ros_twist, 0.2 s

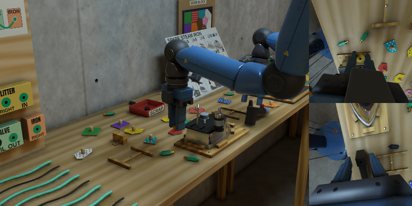R 465 -76 95, -5 26 -96, 98 17 0, 48. L 476 281 97, 0 1 -100, 100 -10 -1, 24. Base. Camera -308 1007 536, 73 -60 -33, -64 -77 -2

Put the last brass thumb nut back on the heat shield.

right_twist: {linear: {x: 0.000, y: 0.000, z: 0.000}, angular: {x: 0.00, y: 0.00, z: 0.00}}
right_gripper: {position: 0.048}
left_twist: {linear: {x: 0.104, y: -0.185, z: 0.088}, angular: {x: -0.02, y: -0.03, z: 1.78}}
left_gripper: {position: 0.016}
cmd_vel: {linear: {x: 0.000, y: 0.000}, angular: {z: 0.00}}
